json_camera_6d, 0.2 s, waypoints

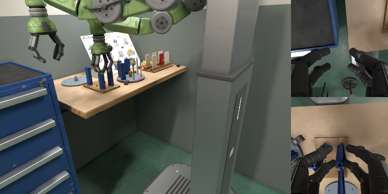R -222 -137 998, 4 92 40, -65 33 -69, 25, tips 18 -21 146, 18 21 146, -18 14 148, -18 -15 149. L -383 -156 755, 4 92 40, 74 -29 60, 37, tips 18 27 147, 18 -26 146, -18 -26 146, -18 26 146. Base. Camera 1179, -4 -92 -40
{"right": {"position": [-0.222, -0.137, 0.998], "rotation": [0.762, 0.231, -0.605, -0.646, 0.328, -0.689], "gripper": 0.025, "thumb": [0.018, -0.021, 0.146], "index": [0.018, 0.021, 0.146], "middle": [-0.018, 0.014, 0.148], "ring": [-0.018, -0.015, 0.149]}, "left": {"position": [-0.383, -0.156, 0.755], "rotation": [-0.667, -0.274, 0.693, 0.744, -0.290, 0.602], "gripper": 0.037, "thumb": [0.018, 0.027, 0.147], "index": [0.018, -0.026, 0.146], "middle": [-0.018, -0.026, 0.146], "ring": [-0.018, 0.026, 0.146]}, "base": [0.000, 0.000, 0.000]}

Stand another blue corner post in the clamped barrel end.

{"right": {"position": [-0.222, -0.147, 0.993], "rotation": [0.762, 0.229, -0.606, -0.646, 0.328, -0.689], "gripper": 0.026, "thumb": [0.018, -0.021, 0.147], "index": [0.018, 0.021, 0.146], "middle": [-0.018, 0.005, 0.146], "ring": [-0.018, -0.006, 0.146]}, "left": {"position": [-0.383, -0.156, 0.756], "rotation": [-0.667, -0.274, 0.692, 0.744, -0.290, 0.602], "gripper": 0.037, "thumb": [0.018, 0.027, 0.147], "index": [0.018, -0.027, 0.146], "middle": [-0.018, -0.027, 0.146], "ring": [-0.018, 0.027, 0.146]}, "base": [0.000, 0.000, 0.000]}
